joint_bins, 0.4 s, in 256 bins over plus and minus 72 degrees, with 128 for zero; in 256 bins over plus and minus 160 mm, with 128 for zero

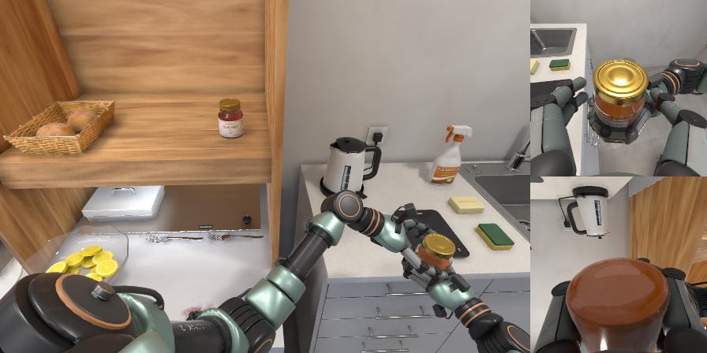R joints 40 -13 35 91 -53 162, 697 109 209, 45 89 1, -89 45 0, 0, tips 0 -9 134, 12 7 135, -12 8 135. L joints 29 2 82 57 -72 33, 674 70 255, 48 -78 -41, -85 -53 0, 89, tips 0 54 145, 12 -53 147, -12 -52 147. Torso joints 886. Camera 121 61 763, 59 55 -59, 68 -73 0

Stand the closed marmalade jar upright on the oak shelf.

128 128 128 128 128 128 0 128 128 128 128 128 128 128 128 128 128 128 128 128 128 128 135 128 118 128 128 137 128 128 138 128 128
